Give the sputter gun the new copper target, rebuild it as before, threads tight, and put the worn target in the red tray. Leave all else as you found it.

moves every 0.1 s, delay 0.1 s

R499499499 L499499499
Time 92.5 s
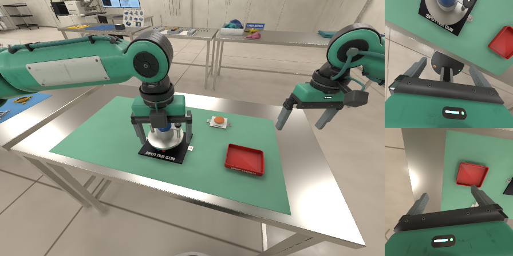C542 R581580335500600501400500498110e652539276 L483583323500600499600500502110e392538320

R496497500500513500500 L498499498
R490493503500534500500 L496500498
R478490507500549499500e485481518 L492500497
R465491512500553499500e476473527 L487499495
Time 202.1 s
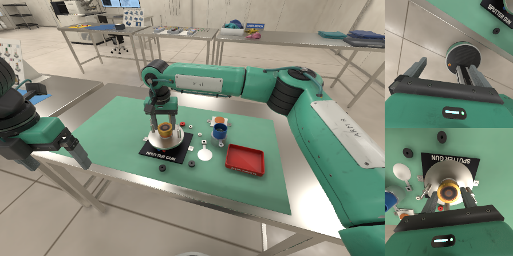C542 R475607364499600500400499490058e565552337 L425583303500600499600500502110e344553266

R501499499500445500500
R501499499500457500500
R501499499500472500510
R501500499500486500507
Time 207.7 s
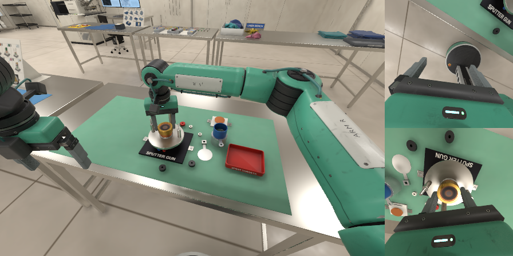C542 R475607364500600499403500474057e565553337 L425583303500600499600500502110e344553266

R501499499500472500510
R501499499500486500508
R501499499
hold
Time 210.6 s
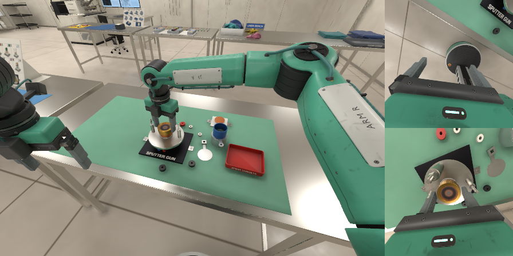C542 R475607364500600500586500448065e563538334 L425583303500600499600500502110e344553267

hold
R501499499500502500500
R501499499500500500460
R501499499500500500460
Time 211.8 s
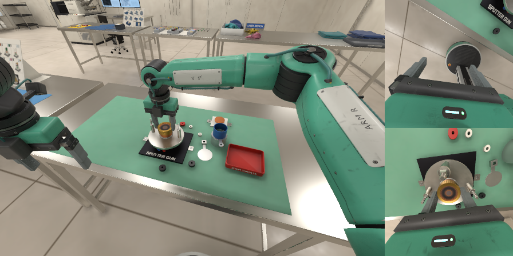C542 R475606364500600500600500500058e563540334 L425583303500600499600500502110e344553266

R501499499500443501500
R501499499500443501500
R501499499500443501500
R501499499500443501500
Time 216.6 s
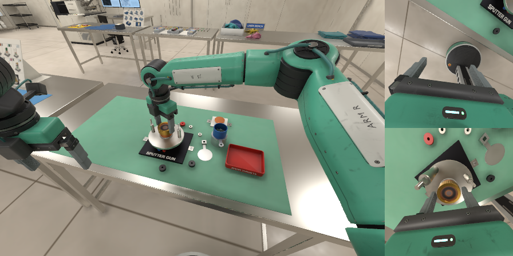C542 R475606364500600500562500422065e562536333 L425583303500600499600500502110e344553266

R501499499500513500500
hold
R501499499500500500460
R501499499500500500460
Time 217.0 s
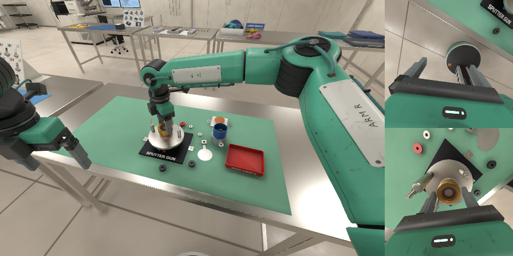C542 R475606364500600500553500415065e562536333 L425583303500600499600500502110e344553266

R501499499500500500460
R501499499500499500490
R501499499500499500490
R501499499500500500490
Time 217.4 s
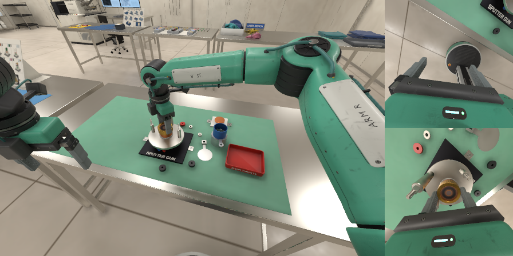C542 R475606364500600500553500415058e562536333 L425583303500600499600500502110e344553267

hold
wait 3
R501499499500478500500
R501499499500456501500
R501499499500447501500
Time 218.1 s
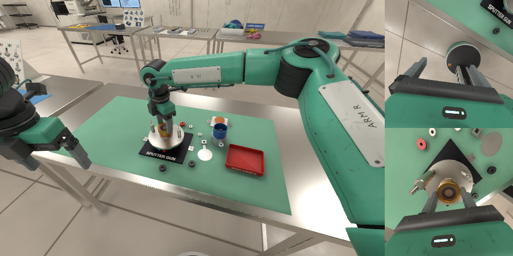C542 R475606364501600500570500428058e562536333 L425583303500600499600500502110e344553266

R501499499500447501500e501508502
R501499499500446501500
R501499499500446501500
R501499499500446501500
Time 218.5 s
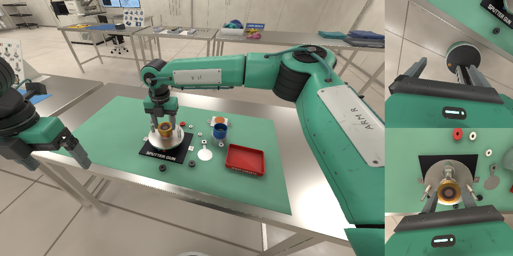C542 R475606364501600500600499498058e563540334 L425583303500600499600500502110e344553267

R501499499500446501500
R501499499500446501500
R501499499500446502500
R501499499499446502500
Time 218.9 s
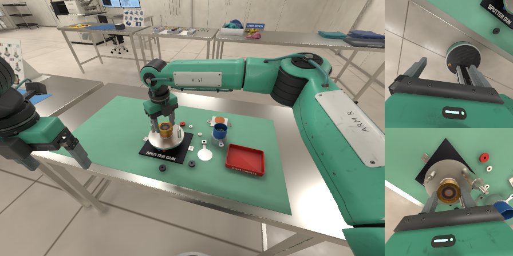C542 R475606364501600501572499570058e564544335 L425583303500600499600500502110e344553267

R501499499499446501500
R501499499499446501500
R501499499499447501500
R501498499498446501500e499506501
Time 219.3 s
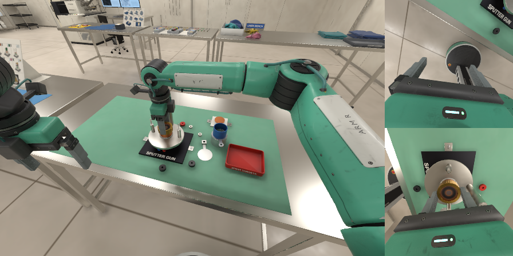C542 R475606364500600501500499600058e565547336 L425583303500600499600500502110e344553267

R501498499498446500500
R501498499499446500500
R501498499499446500500
R501497499499446500500
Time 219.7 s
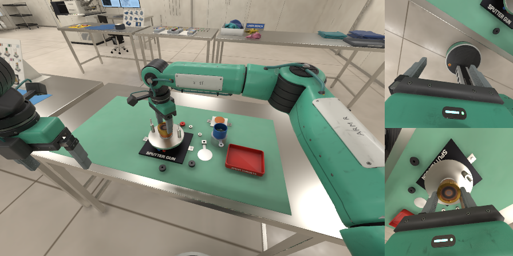C542 R475606364499600500423499563058e565550336 L425583303500600499600500502110e344553266

R501497499499447500500
R501497499500447500500
R501497499500446500500
R501496499500446500500
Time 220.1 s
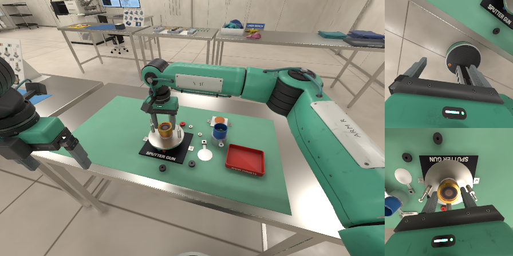C542 R475606364500600499400500500058e565552336 L425583303500600499600500502110e344553266

R501496499500446500500
R501497498500446500500e497500500
R501499498500449500500
R501499499501468500500
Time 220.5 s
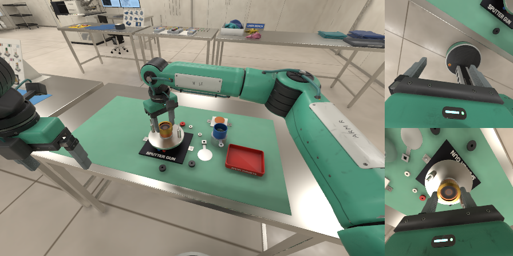C542 R475605364501600499436500423058e564553337 L425583303500600499600500502110e344553266

R501499499501488500500
hold
hold
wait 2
R501488499
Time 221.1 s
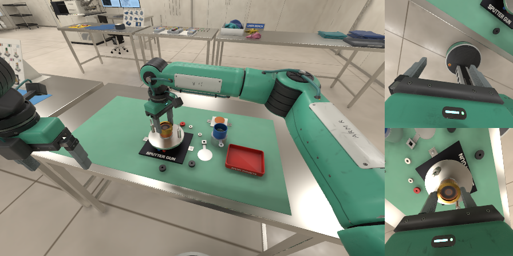C542 R475605364501600500444501417058e564553337 L425583303500600499600500502110e344553266

R501474499500501500500
R502459500500507500500
R504450502500515500500
R511449511500525500500
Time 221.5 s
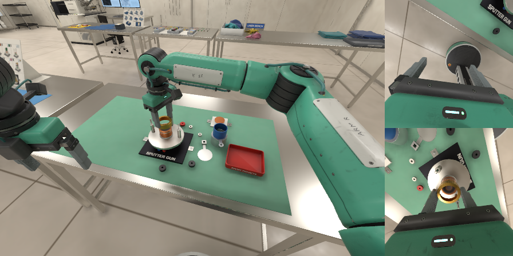C542 R476593364501600500438501421058e564546335 L425583303500600499600500502110e344553266

R519456520500532500500
R528474531500535500500
R534493538500536500500
R535510540500536500500
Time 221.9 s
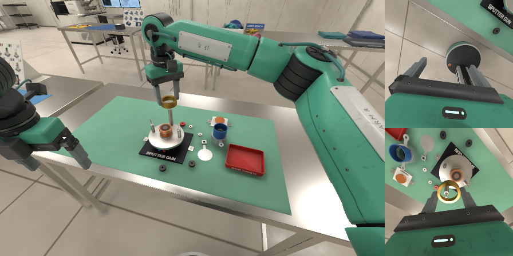C542 R483579373501600500413500451058e566539334 L425583303500600499600500502110e345553267

R533521538501536500500
R530530534501536500500
R528535531500536500500
R526540528500536500500
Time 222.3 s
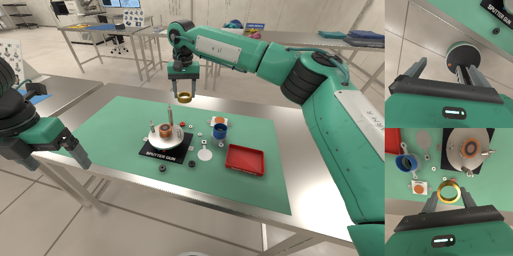C542 R498589390500600499400500510058e573546335 L425583303500600499600500502110e344553266

R523544524501536500500
R519547519501535500500
R515549515500535500500e500521502
R509547509500535500500e497520502
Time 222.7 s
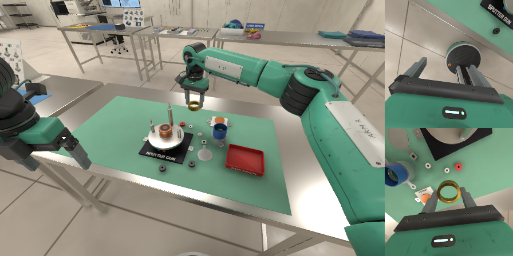C542 R507608400500600499419500559058e575555336 L425583303500600499600500502110e344553266

R505541504500532499500e495522502
R502531501501519500500e498520501
R501521499501507500500e497512501
R502512499
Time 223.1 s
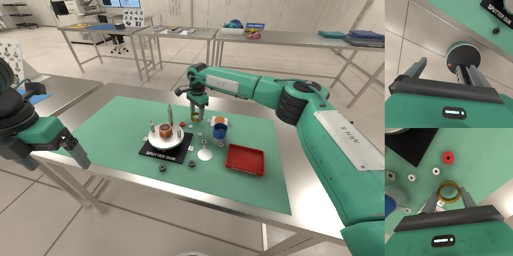C542 R508624403500600499445500583058e574561336 L425583303500600499600500502110e344553266

R501507498
R501503499
hold
hold
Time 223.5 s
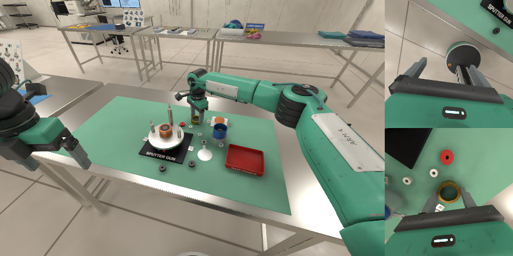C542 R508628403500600500446500584058e574563337 L425583303500600499600500502110e344553266

R501499499500500500500
hold
hold
hold
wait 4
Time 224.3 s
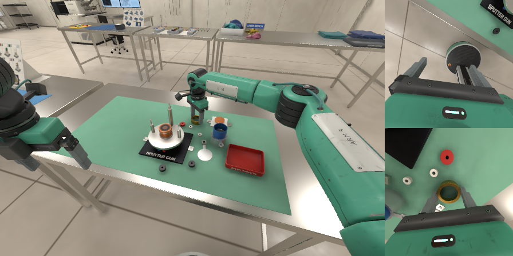C542 R509628403500600500446500584058e575563337 L425583303500600499600500502110e344553266

R501499499500500500510
R501499499500500500509
hold
R501492498
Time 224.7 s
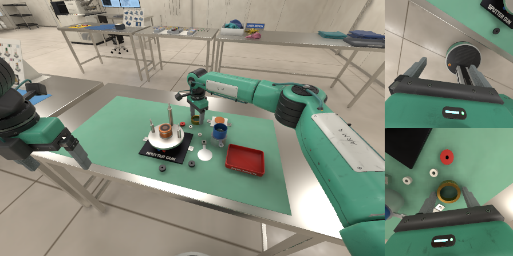C542 R509628403500600500446500584067e574563337 L425583303500600499600500502110e344553266

R500482498499500500503
R497468495
R492457489
R487450482501501500500
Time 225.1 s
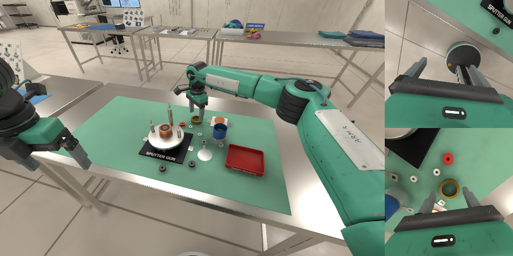C542 R507616401500600499446501584070e574557336 L425583303500600499600500502110e344553266

R483450477
R479454472500501500500
R475458469499502500500
R473463466
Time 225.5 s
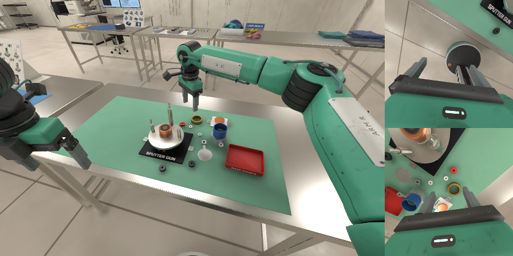C542 R497596390500600500448500585070e573546335 L425583303500600499600500502110e344553266

R472466464500501500500
R469473460500501500500
R467481458
R469500460499501501500
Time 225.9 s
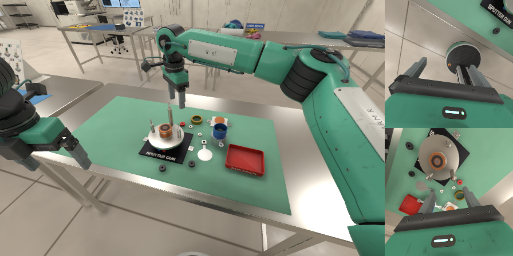C542 R486586376500600500449500586070e570541334 L425583303500600499600500502110e344553266

R474521466500502501500
R483537477
R492542489500501500500e494518504
R498537496
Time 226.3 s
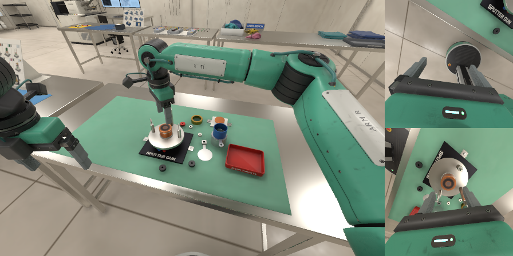C542 R475598364500600500451500587070e565545335 L425583303500600499600500502110e344553267

R501527498
R502517498
R502510499
R501505500
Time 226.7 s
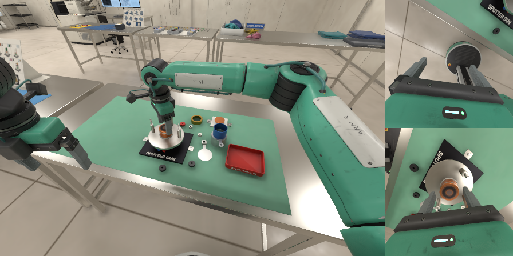C542 R475607364500600500451500587070e565549336 L425583303500600499600500502110e344553266

hold
hold
R501499499500500500460
R501499499500500500460
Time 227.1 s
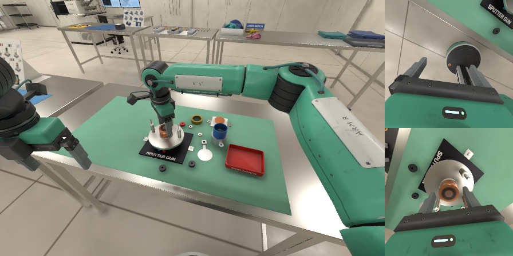C542 R475608364500600500451500587070e565549336 L425583303500600499600500502110e344553266

R501499499500500500460
R501499499500500500490
R501499499500500500490
R501499499500500500490
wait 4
R501488499
R502475499
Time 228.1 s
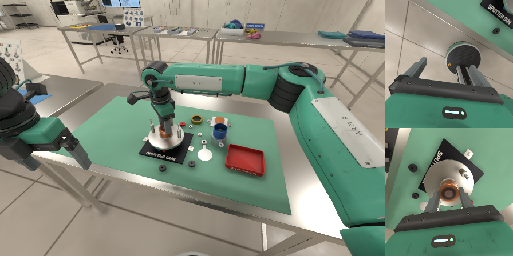C542 R475608364500600500451500587050e564549336 L425583303500600499600500502110e344553266

R506463497
R513459494
R529467490
R544482485
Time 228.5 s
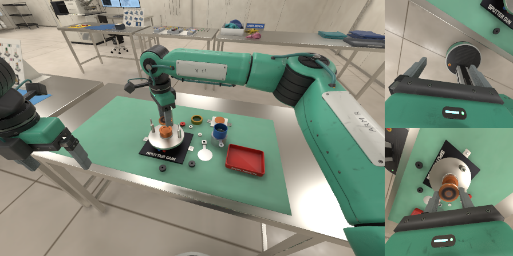C542 R478595363500600500451500587050e567543335 L425583303500600499600500502110e345553266

R552496483
R553504482
R553510482e552504488
R552513482
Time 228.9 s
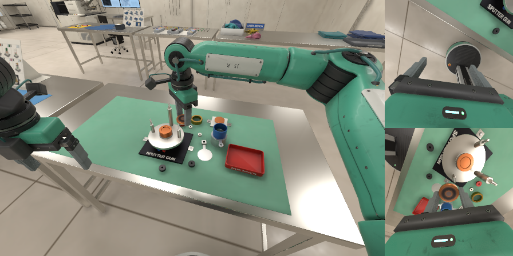C542 R500592356500600500451500587050e593541330 L425583303500600499600500502110e344553266

R551515482
R551517482
R551519483
R550520483
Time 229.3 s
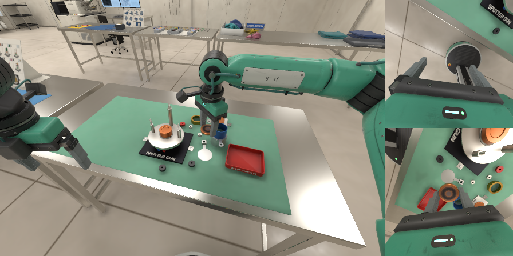C542 R521599349500600500451500587050e614546322 L425583303500600499600500502110e344553266

R549521483
R548522483e542513471
R546525483e540512469
R542526485
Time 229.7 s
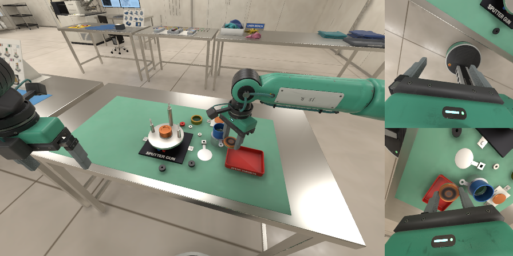C542 R541608342500600500451500587050e632552309 L425583303500600499600500502110e344553266

R530525489
R516521494
R506512497
hold
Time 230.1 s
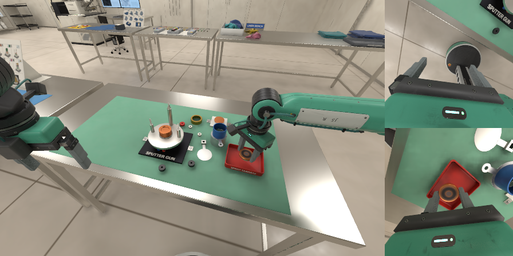C542 R552618338500600500451500587050e638556303 L425583304500600499600500502110e344553267

hold
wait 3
R500499500
hold
R500499500
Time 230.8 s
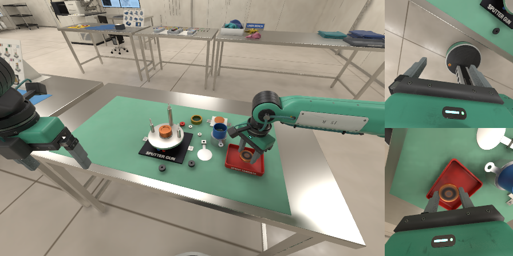C542 R552619338500600500451500587050e638557303 L425583304500600499600500502110e344553266

hold
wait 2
R502506504
R503514509
R503519507
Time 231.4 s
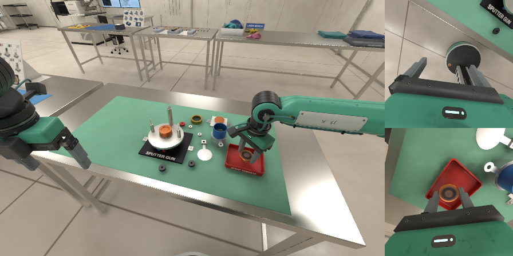C542 R552620339500600500451500587050e638557303 L425583304500600499600500502110e344553267

R501518502
R500513499
R500507498
hold
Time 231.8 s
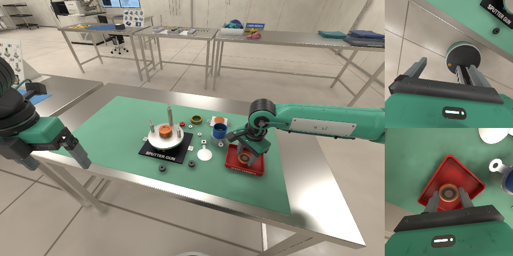C542 R553628341500600500451500587050e638561304 L425583303500600499600500502110e344553266

hold
hold
R500501499500500501512
hold
R501500499500500500500
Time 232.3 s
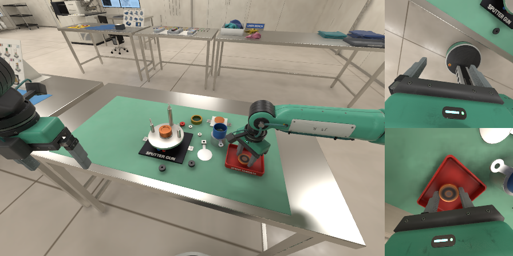C542 R553628341500600500451500587058e638561304 L425583304500600499600500502110e344553267

hold
R500494499
R500484499
R499472504500500500504e497485502
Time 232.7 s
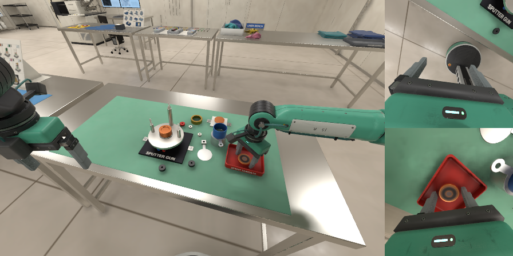C542 R553628341500600500451500587062e638561304 L425583304500600499600500502110e344553266

R497462511
R493460523
R489467535
R486477544
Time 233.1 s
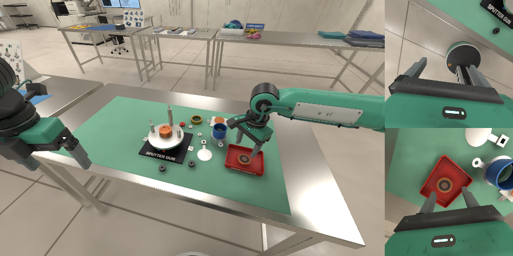C542 R552614346500600500451500587066e636555306 L425583304500600499600500502110e344553267

R485486548
R485493549e470496524
R485497550e467497524
R485502550e465501524
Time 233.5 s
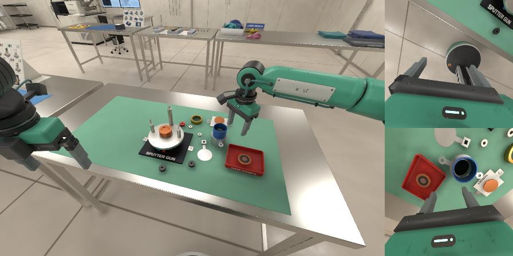C542 R546607366500600499451501587066e624552316 L425583303500600499600500502110e344553266

R485507550e462505524
R486513549
R487520546
R490524535
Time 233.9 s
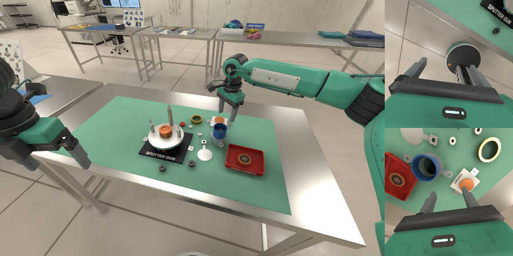C542 R539610390500600499451501587066e605554328 L425583303500600499600500502110e344553266

R495526519
R499520507
R502510501
hold
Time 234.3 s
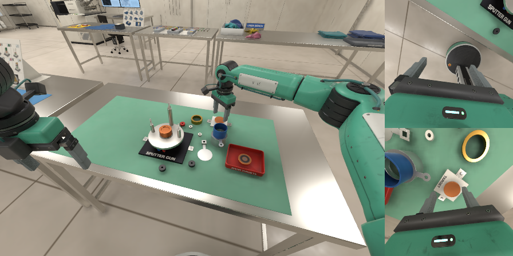C542 R536619397500600499451501587066e601558330 L425583303500600499600500502110e344553266

R501500499
hold
R501502501
R503508505
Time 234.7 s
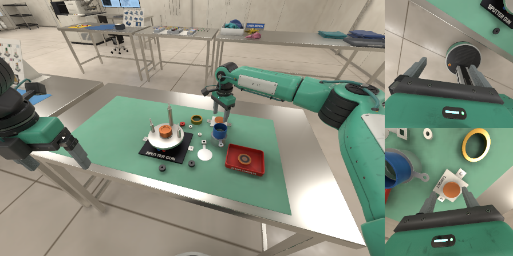C542 R536620398500600499451500587066e601559330 L425583303500600499600500502110e344553266

R503512507
R502513504
R501510500
R501508498
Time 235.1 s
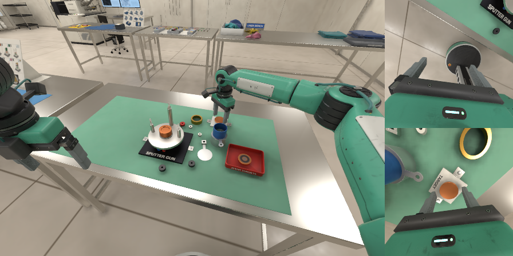C542 R537624400500600499451501587066e599561330 L425583303500600499600500502110e344553266

R501504499
hold
hold
R500500499500500500460
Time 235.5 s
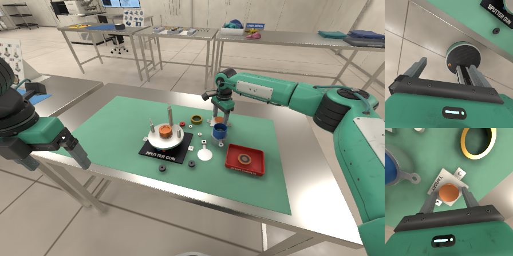C542 R537627400500600499451500587066e599562331 L425583303500600499600500502110e344553266

R500499499500500500460
R501499499500500500460
R501499499500500500490
R501499499500500500490
R501499499500500500490
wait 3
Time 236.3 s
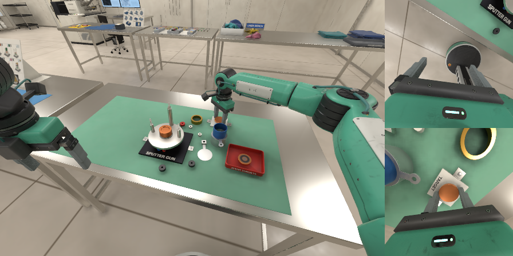C542 R537627400500600499451501587050e599563331 L425583303500600499600500502110e344553266

hold
hold
hold
R502499498
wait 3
R496489496
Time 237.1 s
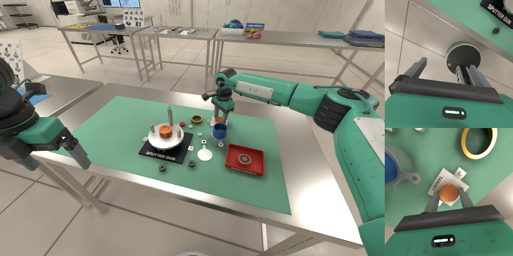C542 R537627400500600499451501587050e600563330 L425583303500600499600500502110e344553266

R491477493
R481466488
R471460482
R465458478
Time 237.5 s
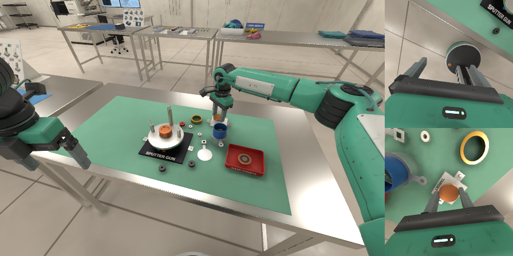C542 R531617396500600499451501587050e597557331 L425583303500600499600500502110e344553266

R464459477
R463462477e480478503
R462463477
R461464475
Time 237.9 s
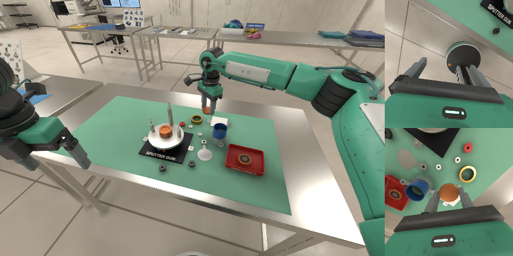C542 R518603388500600499451501587050e592550332 L425583303500600499600500502110e344553266

R460466475
R459468474
R458470474
R456476472
